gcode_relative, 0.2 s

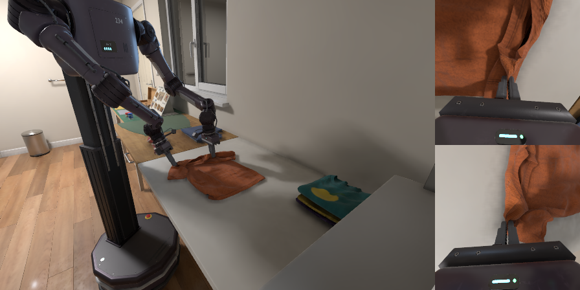R 278 103 822, 48 7 -88, 78 -49 39, 3. L 434 246 840, 10 6 -99, -85 52 -5, 3. Base. Camera 863 -622 1305, -39 84 -39, 91 41 -1

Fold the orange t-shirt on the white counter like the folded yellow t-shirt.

T1 G91 G1 X0.0 Y0.0 Z0.0 A0.0 B0.0 C0.0 S4.7
T2 G91 G1 X-2.2 Y5.7 Z7.2 A-0.9 B-1.1 C0.0 S4.7
